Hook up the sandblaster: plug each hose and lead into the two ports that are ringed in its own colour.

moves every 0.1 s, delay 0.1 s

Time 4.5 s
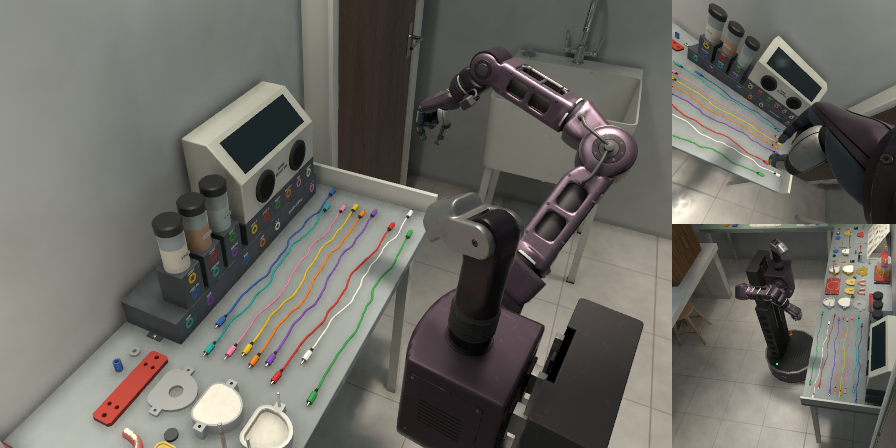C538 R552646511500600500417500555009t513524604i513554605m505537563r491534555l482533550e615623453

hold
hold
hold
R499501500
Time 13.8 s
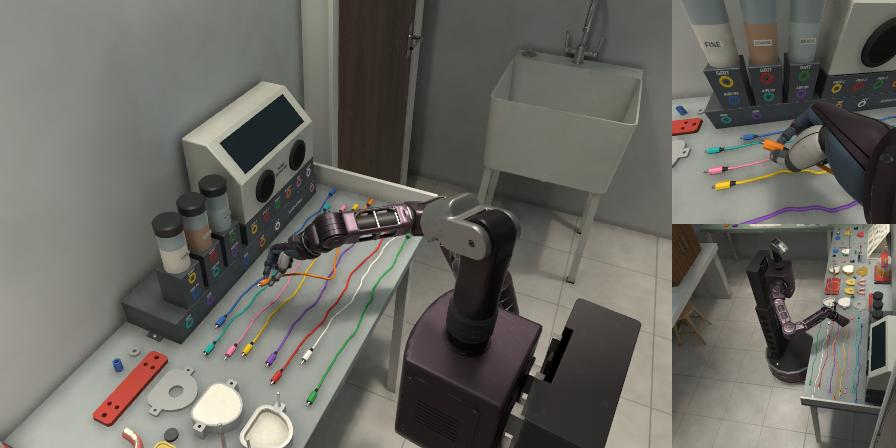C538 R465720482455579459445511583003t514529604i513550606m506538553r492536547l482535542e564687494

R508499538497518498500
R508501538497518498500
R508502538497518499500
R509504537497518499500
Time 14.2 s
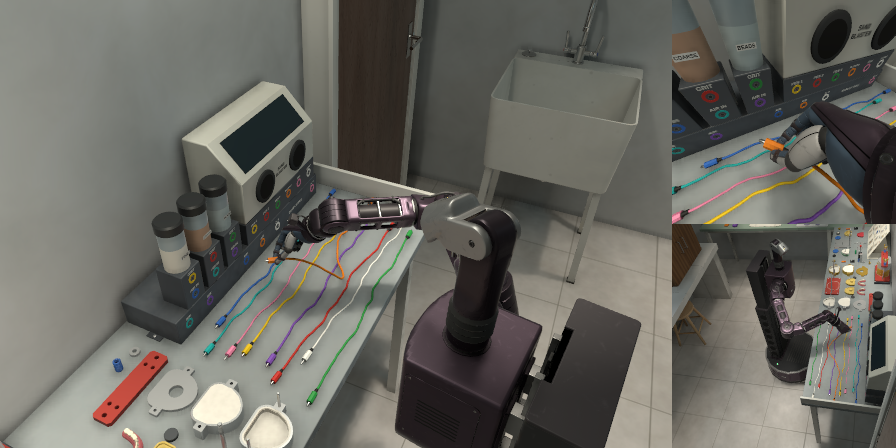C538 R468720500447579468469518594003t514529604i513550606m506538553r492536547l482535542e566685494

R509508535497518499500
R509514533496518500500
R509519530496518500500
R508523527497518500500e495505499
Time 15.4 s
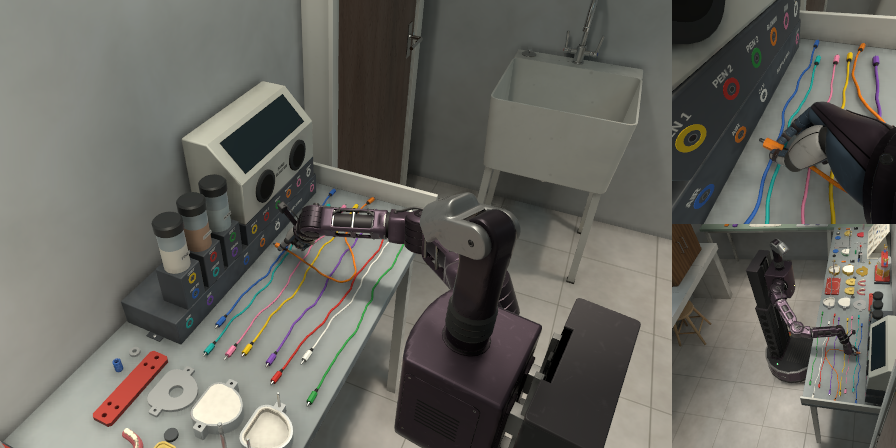C538 R467742533434575501540534585002t515529604i513549605m506538553r492536547l482535542e550695490

R492501503t502524489i505476488
R496499500t500516494i502484493
Rt500512496i502487495
hold
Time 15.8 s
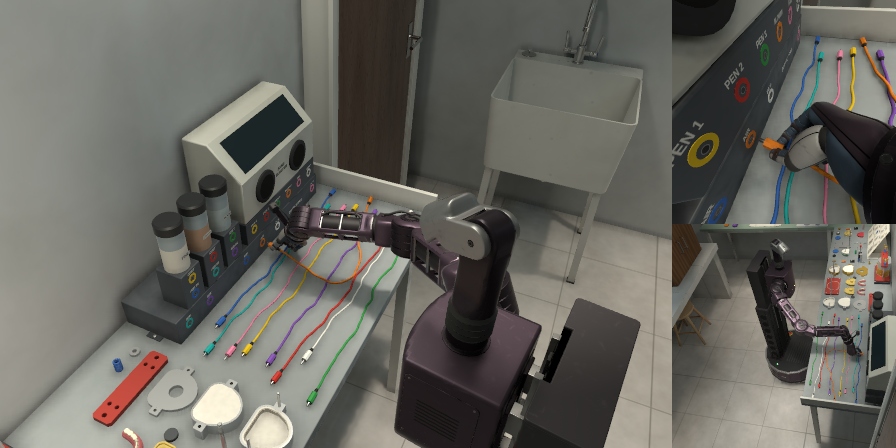C538 R463743535434575504543534583002t515529604i513549605m506538553r492536547l482535542e544696488

hold
Ri502487495
hold
hold
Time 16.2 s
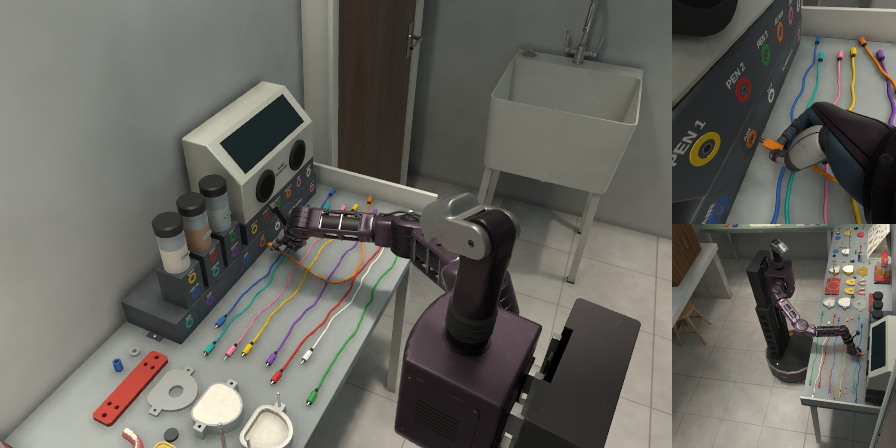C538 R462743535434575504543534584003t515529604i513550605m506538553r492536547l482535542e544696488

R500498499
hold
hold
hold
R500499499499499500500
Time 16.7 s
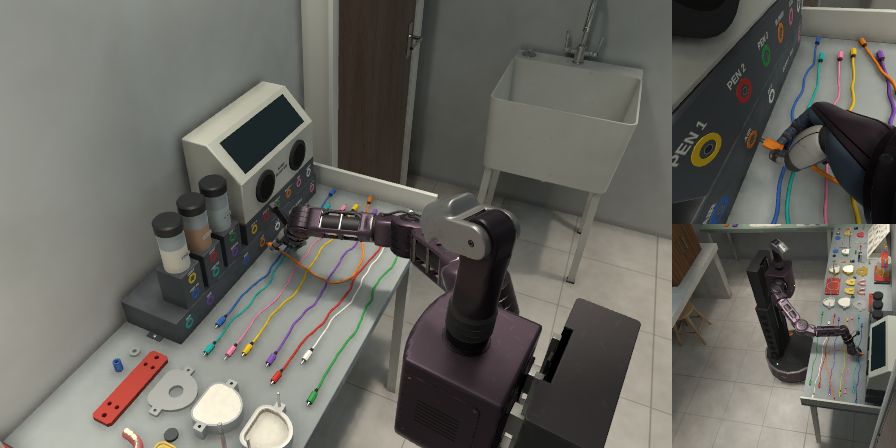C538 R462743535434575504543534584003t515528604i513550605m506538553r492536547l482535542e544695488

R498499500499497499500
R497499501499495498500
R496498501499494497500
R497498501499496497500
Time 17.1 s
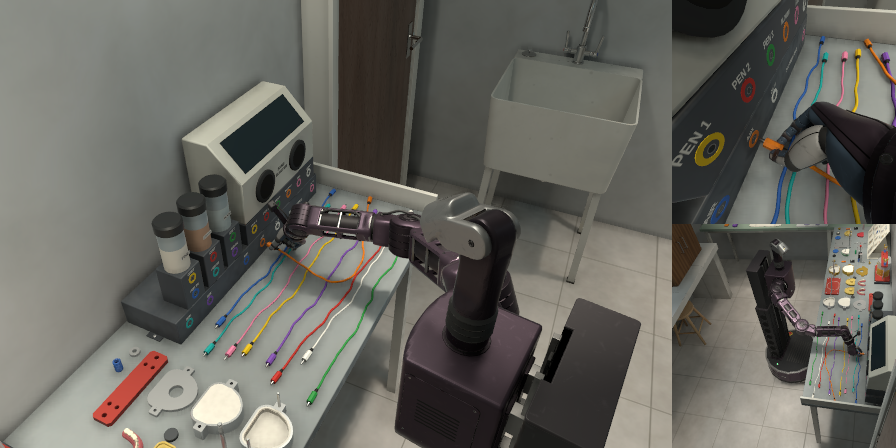C538 R462743536436576500540534585003t515528604i513550605m506538553r492536547l482535542e542695488

R498499500500497498500
R497499500
R497499501
R497499501
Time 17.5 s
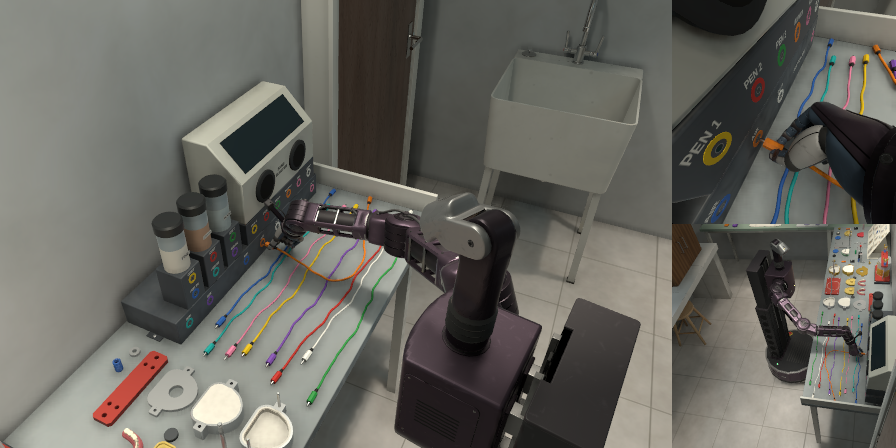C538 R460743537438578496537534587003t515528604i513550605m506538553r492536547l482535542e539694487

R497498501
Rt501514495i503486494
Rt502517494i503483493
Rt503520492i504480491
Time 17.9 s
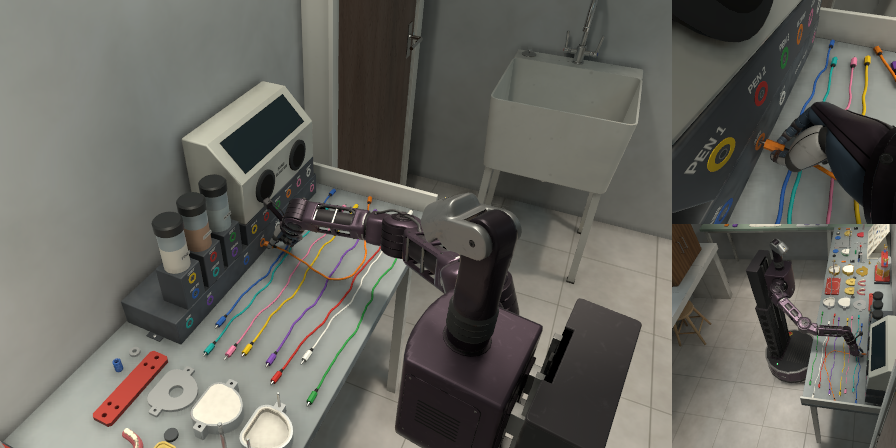C538 R460743537438578496537534586003t513529604i513550605m506538553r492536547l482535542e538694487

Rt503522491i504478490
R498499499t504526488i505474487
R496499499t505527487i506473486
R495499498
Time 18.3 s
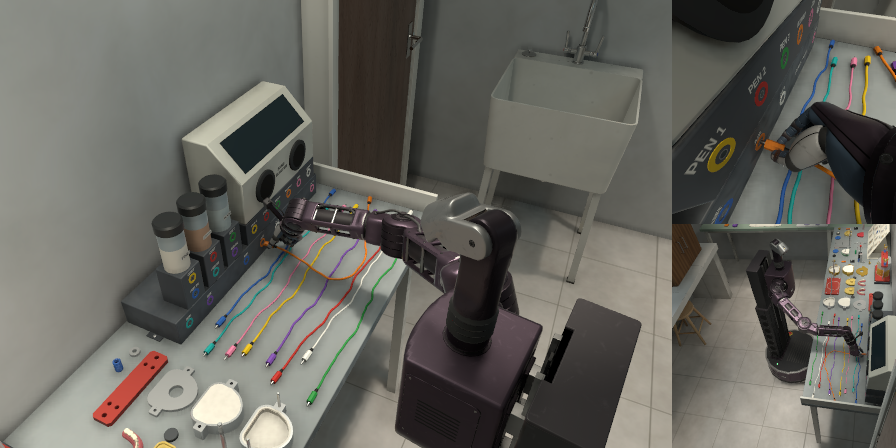C538 R460743537438579496537533586002t512529604i513550605m506538553r492536547l482535542e537694486

R494499498
R493499499
R493499499
R492499499
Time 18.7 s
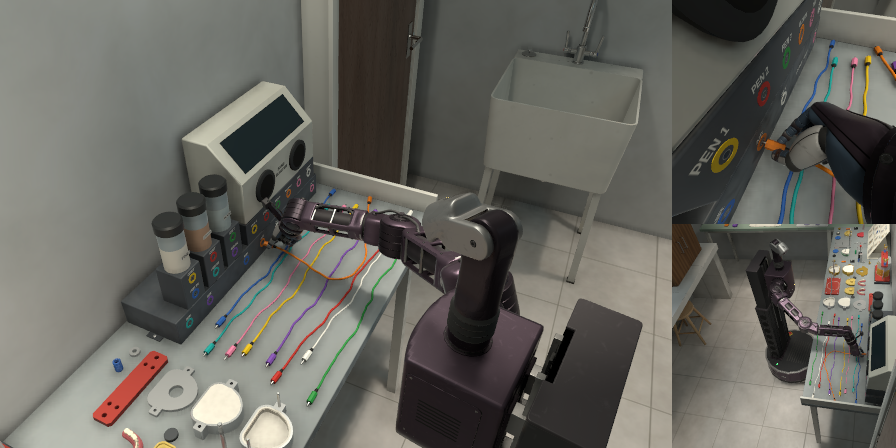C538 R459743538438579497538533586001t511530604i513550605m506538553r492536547l482535542e536694486

hold
hold
hold
R492498498
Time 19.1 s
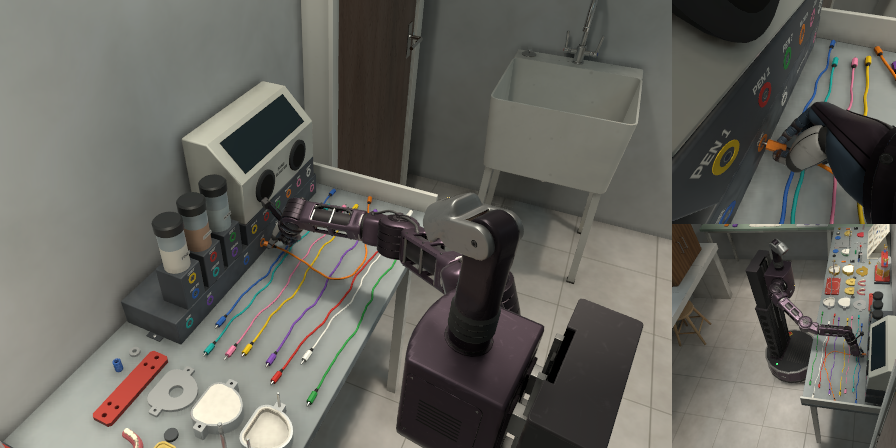C538 R459743538439579497538533586001t510531603i513550605m506538553r492536547l482535542e535694486

R490498497t509525488
R489498497
hold
R490498498t505525488i506472485
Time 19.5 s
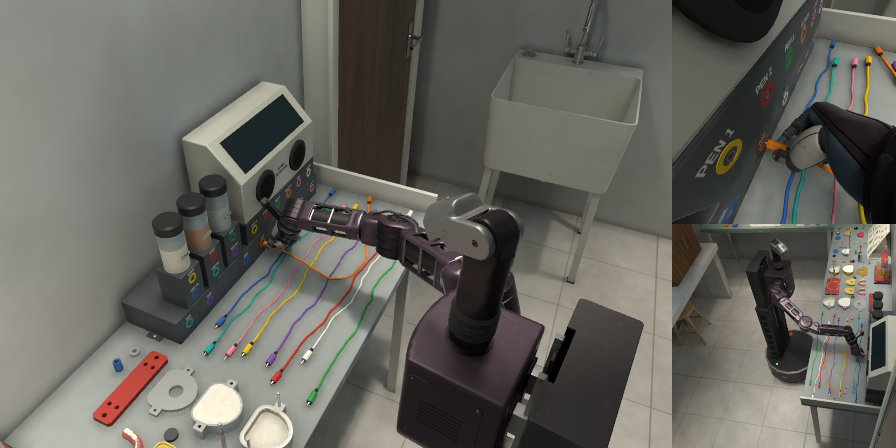C538 R458743538439579497538533586001t511531603i513551605m506538553r492536547l482535542e535694485

hold
hold
hold
R495499498t505519492i504478490
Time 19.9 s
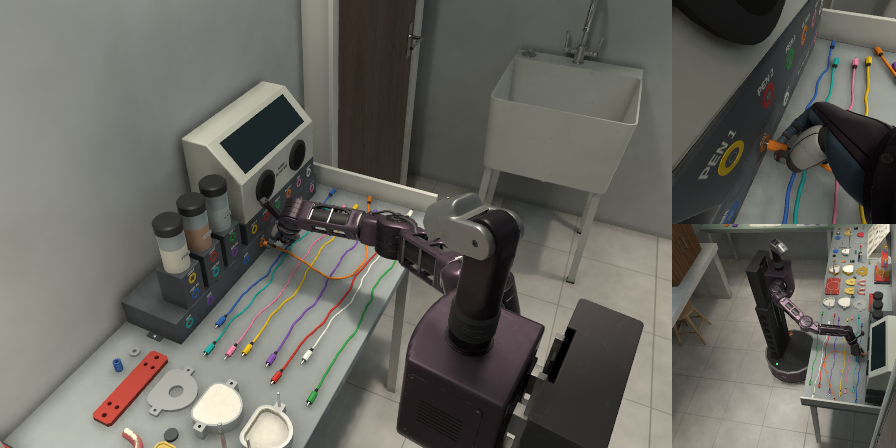C538 R458743538439579497538533586001t509531603i513551605m506538553r492536547l482535542e534694485

R499499498t502507498i501492498
R499499499t500499500i500501500
Rt500497500i500503500
Rt500495500i500504500
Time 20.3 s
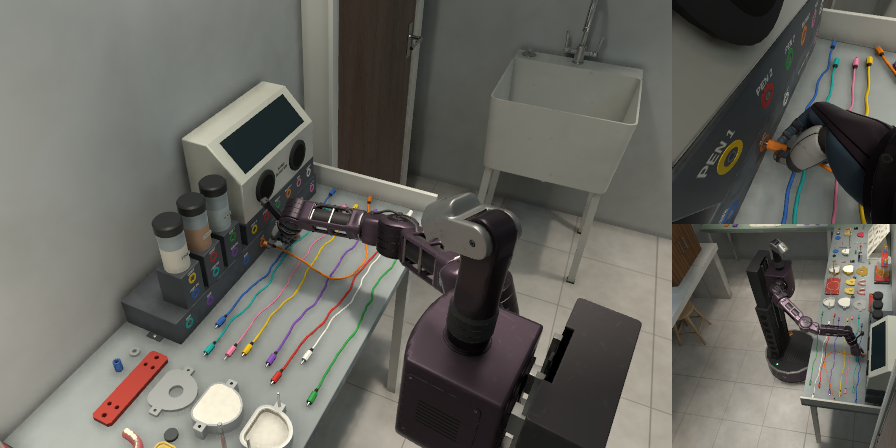C538 R458743538438579496538533586002t509530603i513552606m506538553r492536547l482535542e536694486

R500499498
R505499497500501500500i500501500m500500501r500500501l500500501
R510500496500502500500t502498501m500499504r500500503l500499503
R511501496500503500500t503498501m500498506r500497504
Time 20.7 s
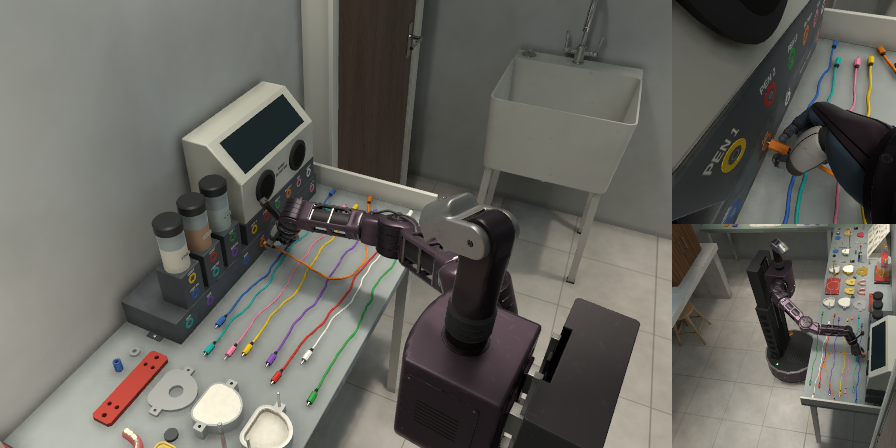C538 R458743538438578497538534586009t509526603i513556606m506538553r492536547l481535543e536694486

R510501496t503498501m500498504r500498505l500499503
R505500497500501500500m500498504r500499502
R502499498m500499503r500500502l501498503e503498501
Rm500500502r500500504l501499503e501496501
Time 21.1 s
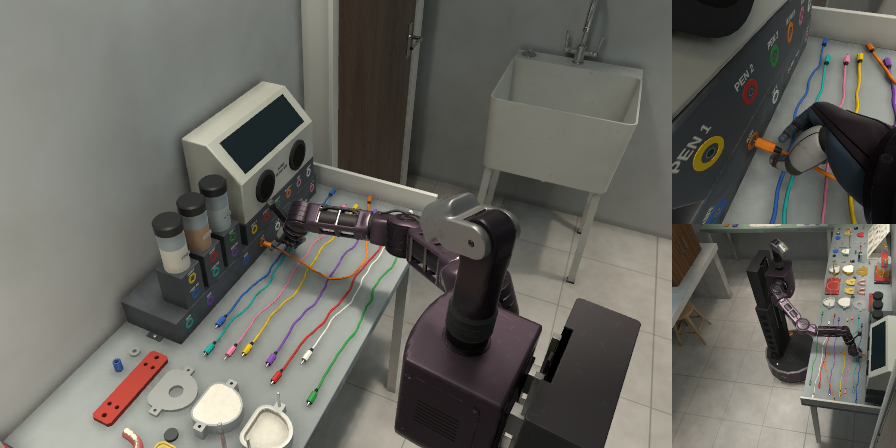C538 R462743537438578498540534585009t512524604i513556606m506535559r492534552l481534546e541694488

Rm500501501r500500502l500500501
Rm500501501r500500502l500500502
Rt500505500i500493500m500501502r500500501
R500500498
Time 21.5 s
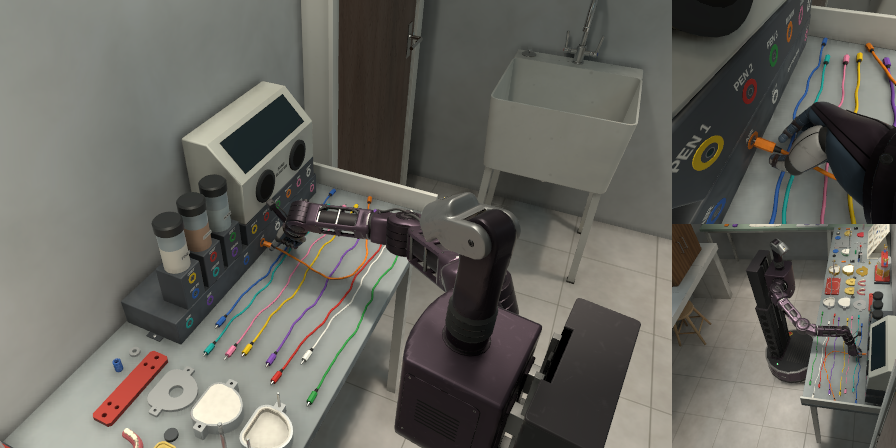C538 R462743537438578498540534585010t512523604i513556606m506536561r492534554l482533549e541694488

R500502497t501505500i501493499
Rt501504500i501493499
Rt501504500i501494500
Rt500502500
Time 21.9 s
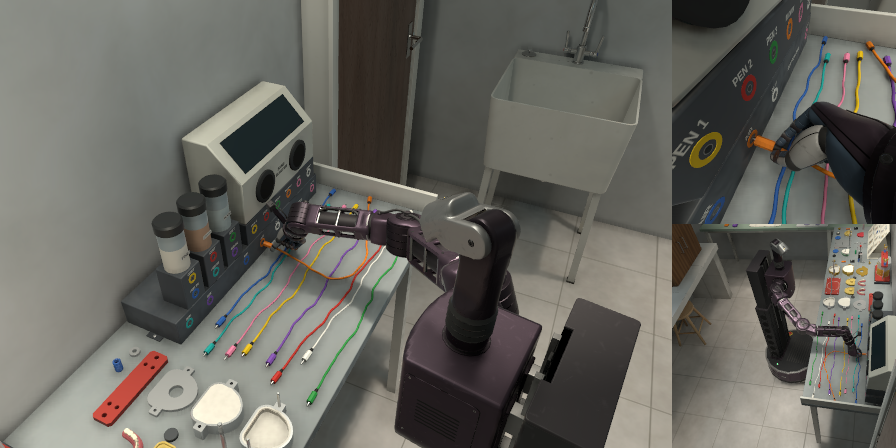C538 R462744536438578498540534585000t513529605i514547606m506536562r492534555l482533550e541694488

Rt500503499i500497499
Rt501511497i502489496m500500498r500501498l500500499
Rt501516495i502485494m500500497r500500497l501500498
R500497498
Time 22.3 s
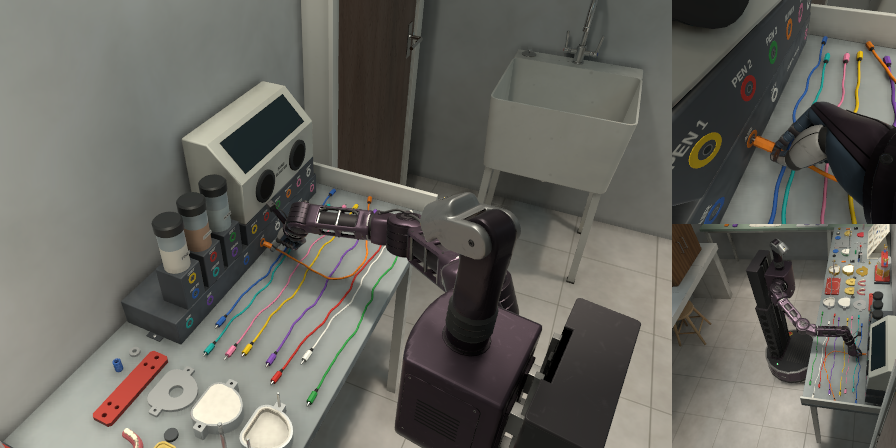C538 R462744536438578498541534585000t512528605i514544606m506536561r492534554l482533549e541694488

R499495498m500500497r500500498l501501498
R498496499t501517495m500500497r500500498l501500498
R495497499r500500498
R492498498t500520494i498487494m500500497r500500498l500500498
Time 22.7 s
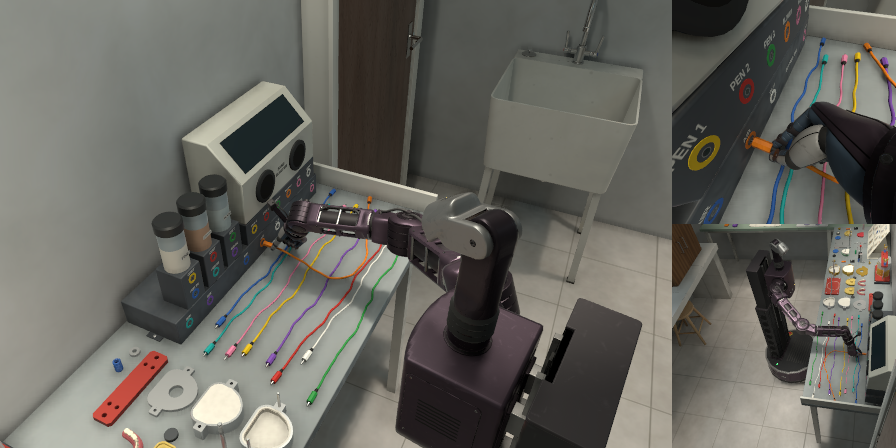C538 R463743536438579499541534585000t513527606i518542605m506536557r492534552l483533547e541694488

R489498498
R487498497t501521494m500500497r500500498l500500498
R486499497
R487500498
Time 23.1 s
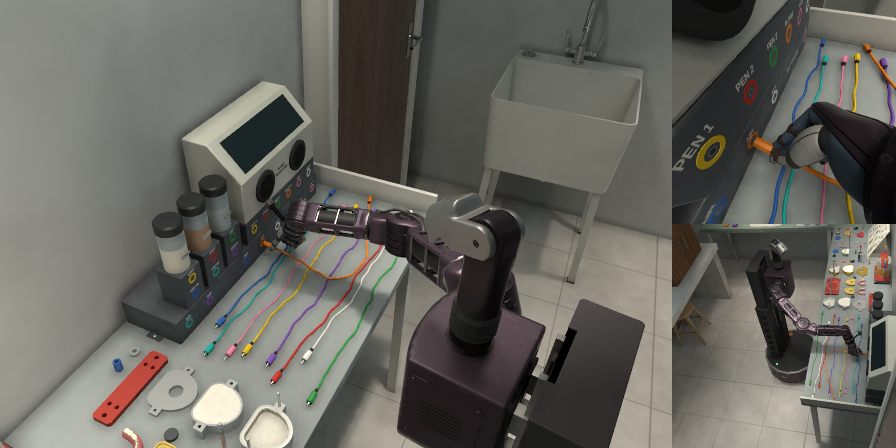C538 R462743536439579499542533585000t512526606i517540605m506536554r492534549l482533545e539694487

Rt502523493i499488494m500501499r499501499l500501499
hold
hold
R488501501t503529489i501480489r500501499l500501499
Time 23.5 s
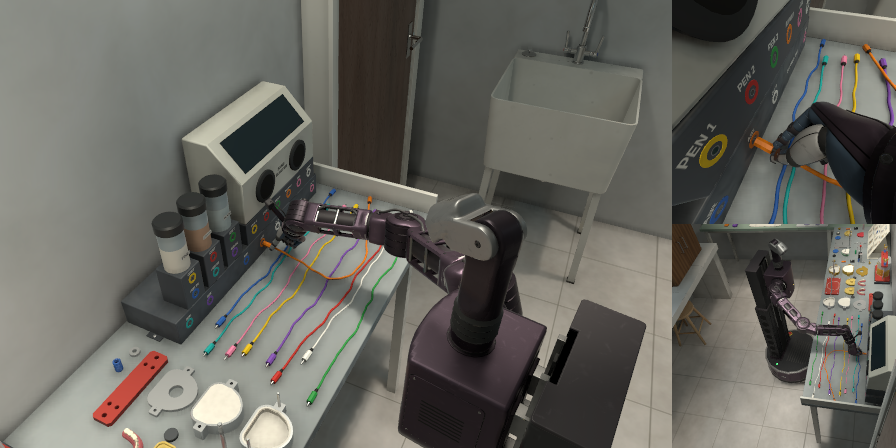C538 R462742536439579499542533585000t511528606i517542605m506537553r491534548l482534544e539694487

R488502502t505535484i503473484
R487502501t506536484r500501499
R486501500t507535484i506472483r500501499
hold
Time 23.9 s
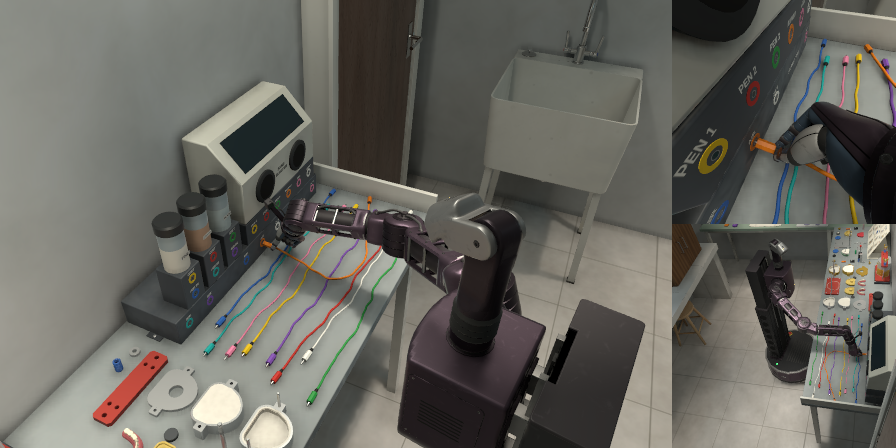C538 R461743537439579499542533585000t508532605i514544606m506537553r492535547l482535543e538694487

hold
hold
hold
hold
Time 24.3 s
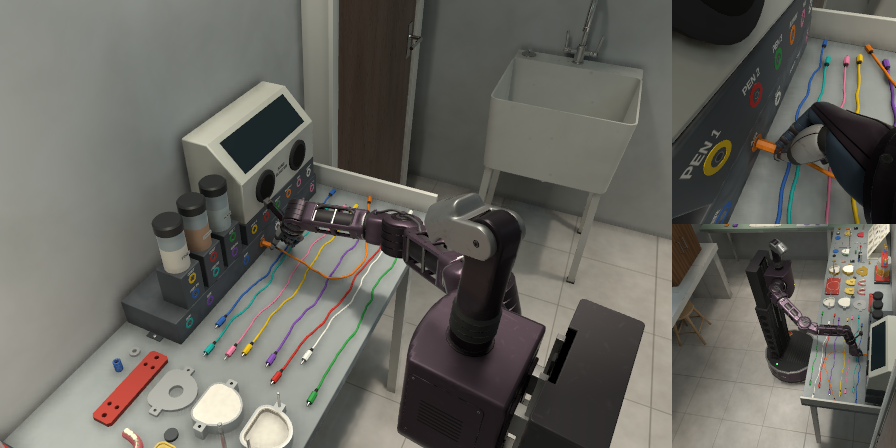C538 R461743537439579499542533585000t508532605i514545606m506537553r492536547l482535543e537693486

hold
hold
R492500498t507529487i506472485m500500501r500500501
R496498498t506515494i503486494m500500504r500500503l500500501
R502494499t505498499i500504499m500500505r500498507l501499504
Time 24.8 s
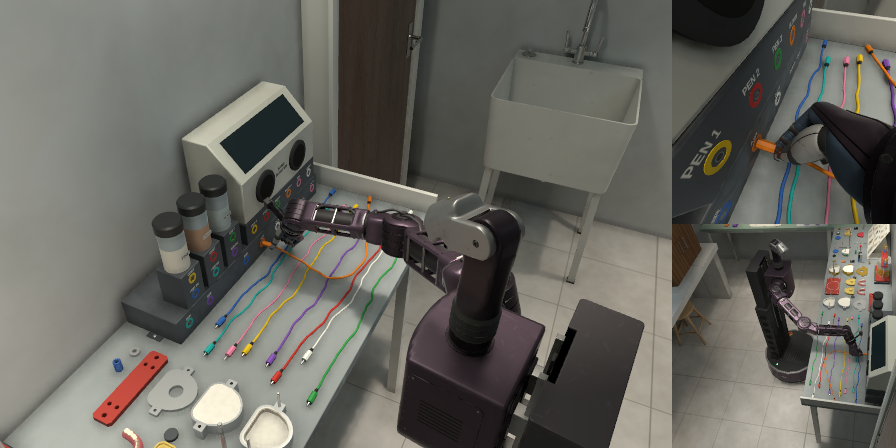C538 R461742537438579499541533585000t508532605i514545606m506537553r492536547l482535543e537693487

R508487499t503492499i498510499m500500505r500499505l501498506
R515479497501498501500t501490499i495511498m499500505
R523474494502497500500t500492500i497509500m500500504r500500502l500499503
R529469491503495499500i499503500m500500502
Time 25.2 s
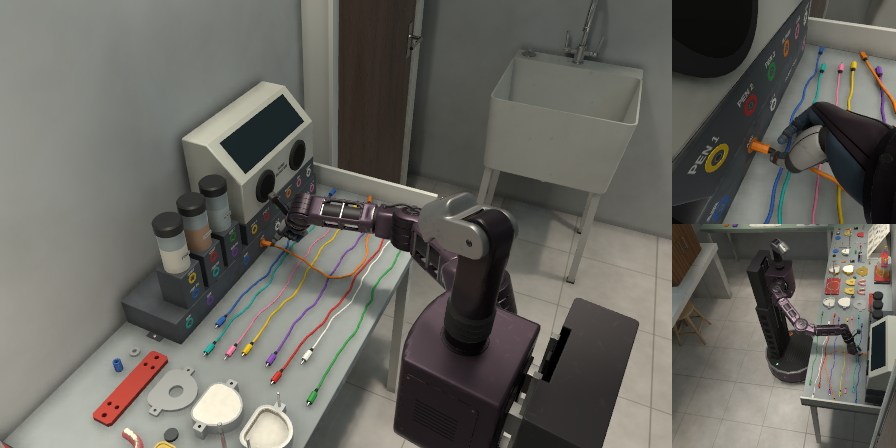C538 R465736536438578498539533586008t512525604i513554605m505537560r492534553l483533549e544692490

R531467488503493498500m500500501r500500502l500500501
R531467485504491498500m500500501r500500501
R530468484505490498500e539482506
R527471486505491498500
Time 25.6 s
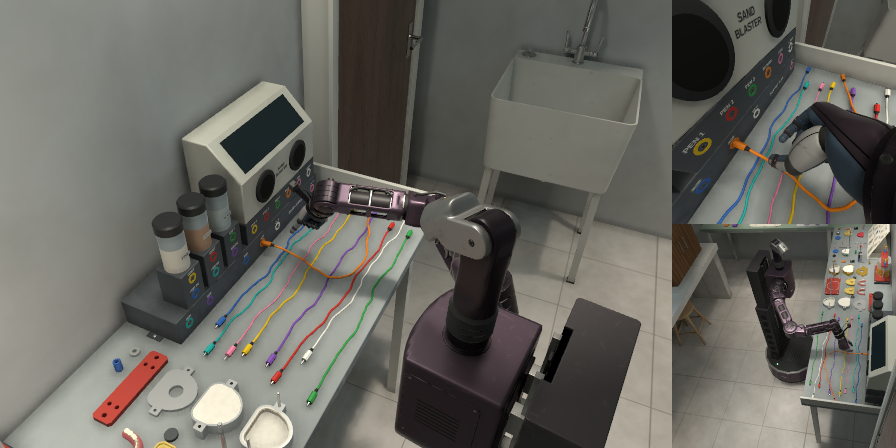C538 R478723531440580497531527591011t513523604i513556605m505537562r492534555l482533550e561687494

R523476488504493498500
R519480490503494499500
R514486492502495499500
R507492495
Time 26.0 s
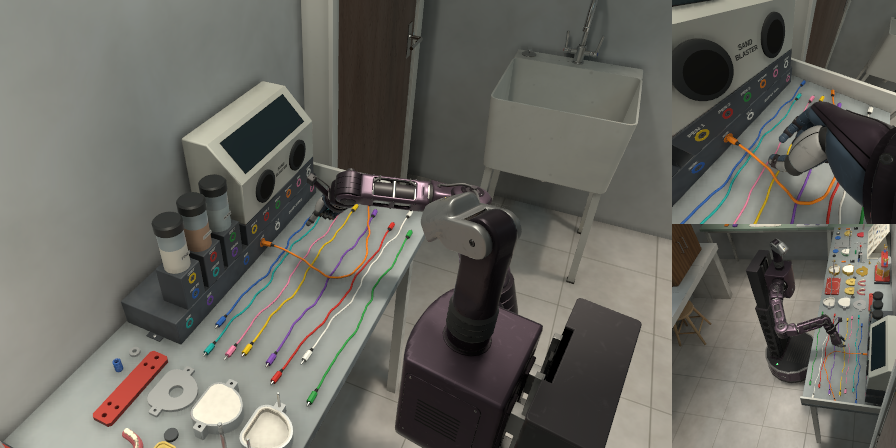C538 R488713527442581496522521595011t513523604i513556605m506537562r492534555l482533550e574681495

R502497498
hold
hold
hold
hold
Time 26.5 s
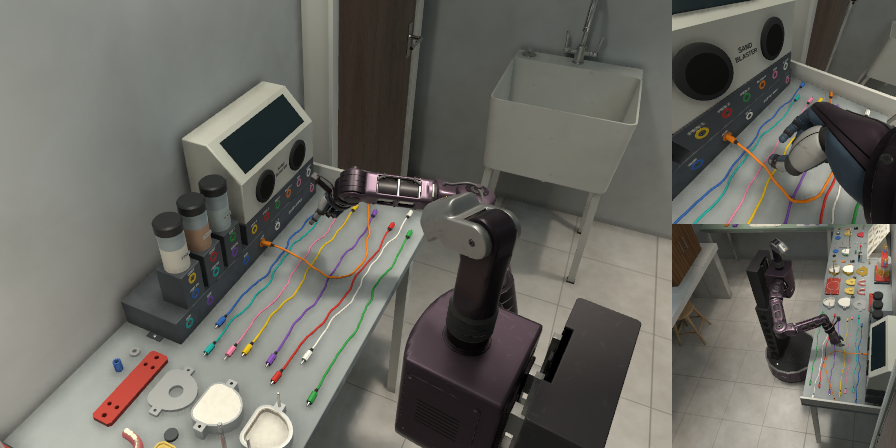C538 R489712526442582495521520596011t513523604i513556605m506537562r492534555l482533550e576680494

B499507498
B497519494
B495533489
B493544486
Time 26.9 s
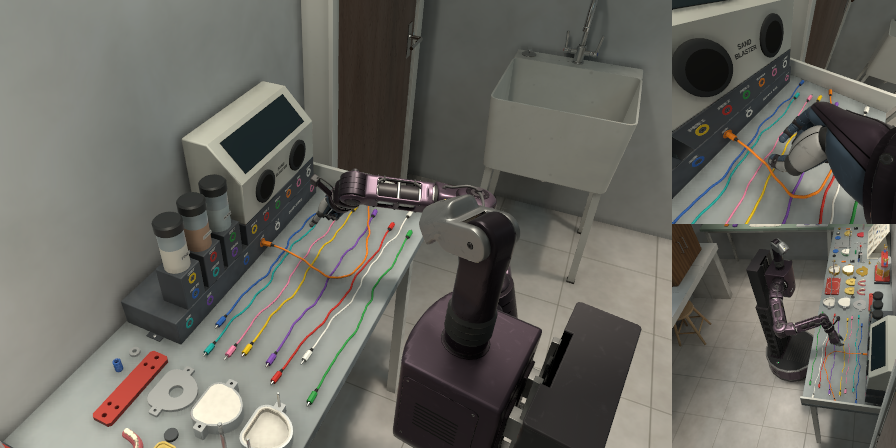C538 R489713523442582495522521595011t513523604i513556605m506537562r492534555l482533550e575680491

B492553483
B491558481
B491560481
B491558481
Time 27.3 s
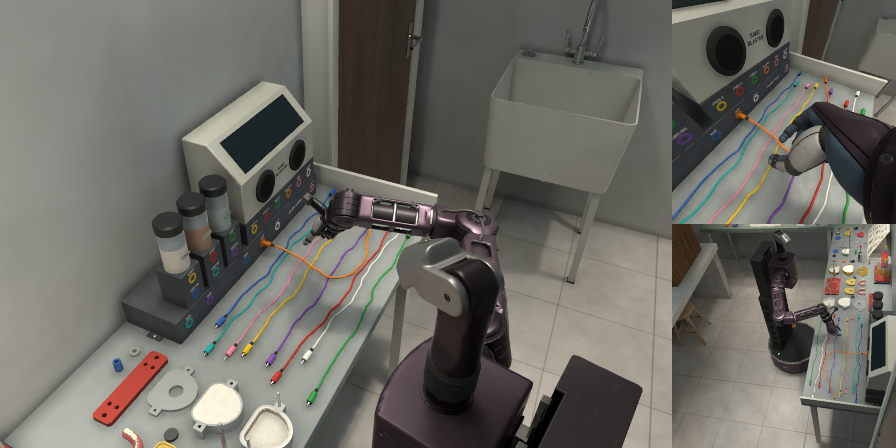C538 R486712504442582499527520594011t513523604i513556605m506537562r492534555l482533550e572680470

B492554482
B493546485
B495537488
B497524492
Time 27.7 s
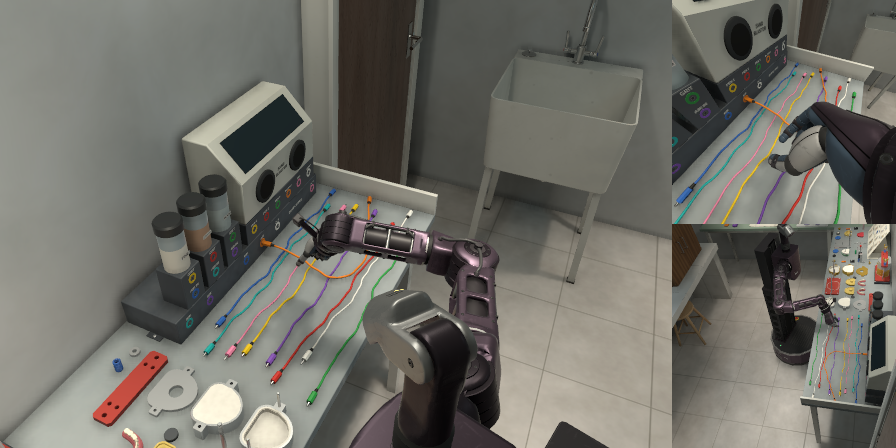C538 R483712486442582502532520593011t513523604i513556605m506537562r492534555l482533550e567680447

B498511496
hold
hold
hold
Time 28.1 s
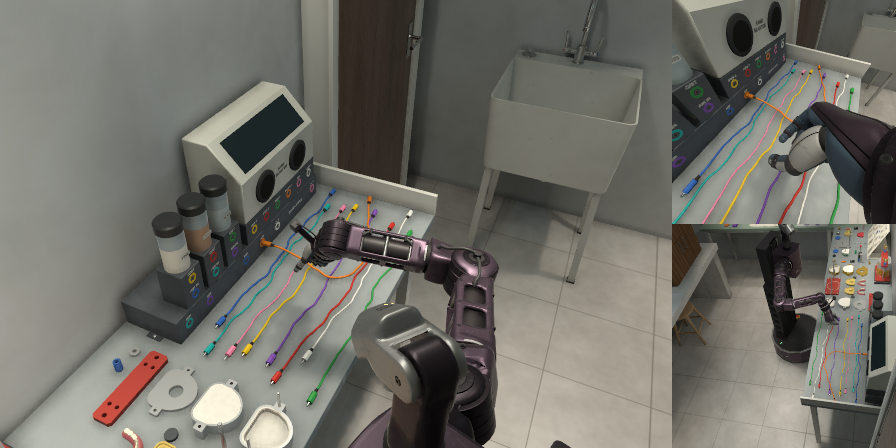C538 R483712484442582502533520592011t513523604i513556605m506537562r492534555l482533550e565680441

hold
hold
hold
hold
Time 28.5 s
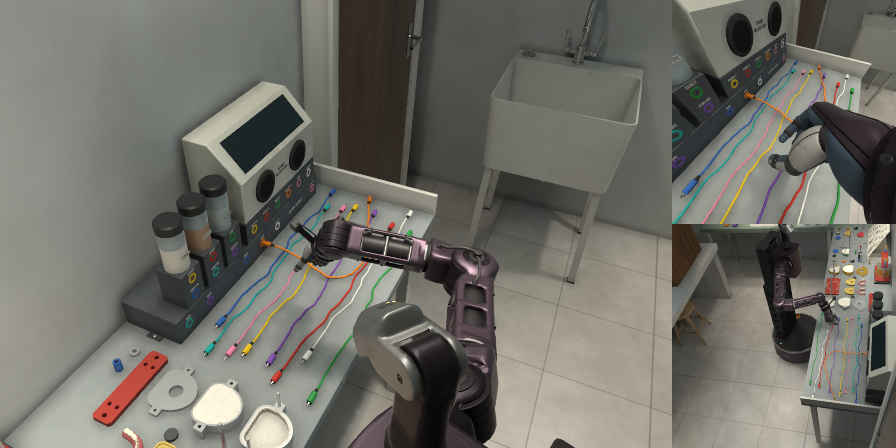C538 R482712484442582502533520592011t513523604i513556605m506537562r492534555l482533550e565680441

hold
R499500498500499500500
R496503497499496498500
R491508495497492497500
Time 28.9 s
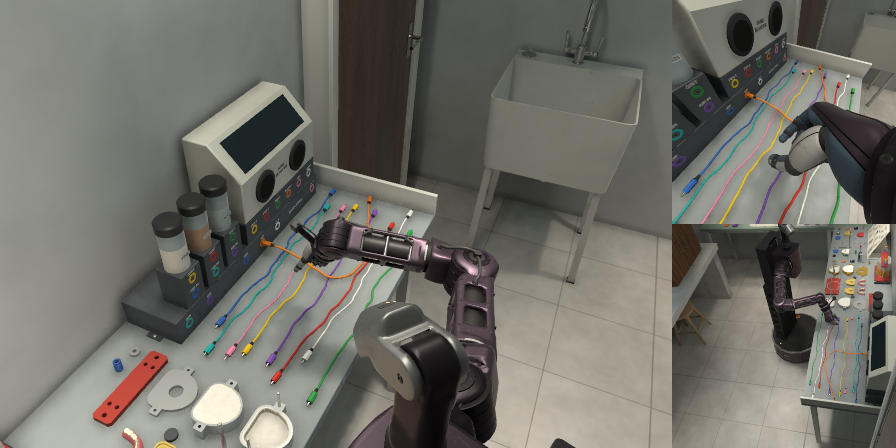C538 R482713483443582500530521593011t513523604i513556605m506537562r492534555l482533550e564680441

R486513492495487496500
R481517489494482495500
R478520487494478495500
R474522484493474496500
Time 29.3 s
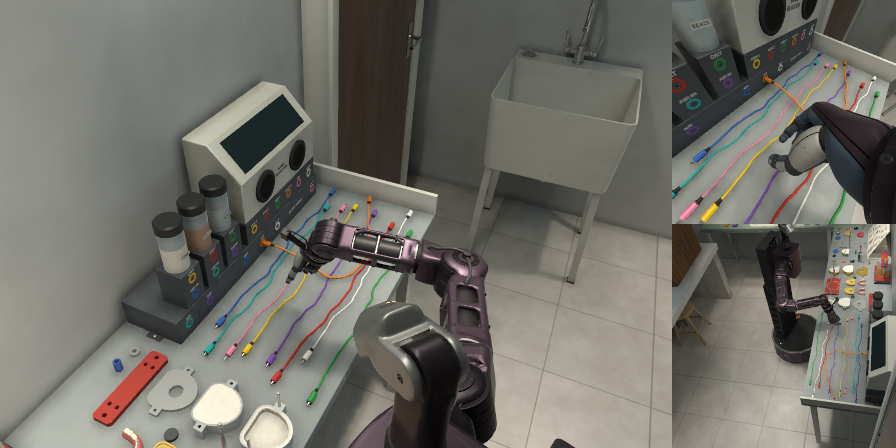C538 R476719479450585483512526596011t513523604i513556605m506537562r492534555l482533550e560682442

R471522482493471498500
R470521481495470501500
R468520480497469504500
R468518481498469507500
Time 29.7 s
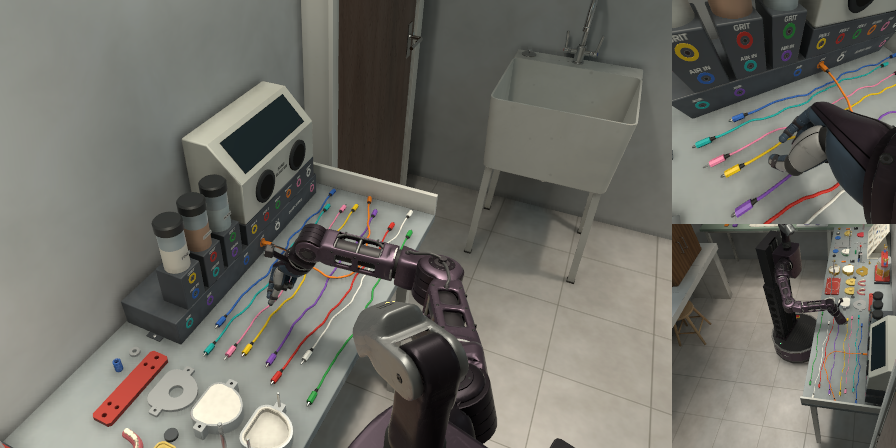C538 R464728471464583457472535590011t513523604i513556605m506537562r492534555l482533550e550686442

R468516483500471510500e474511497
R469515485503474512500e475510496
R471512487505477513500e476511495
R474512489506481513500e479511494
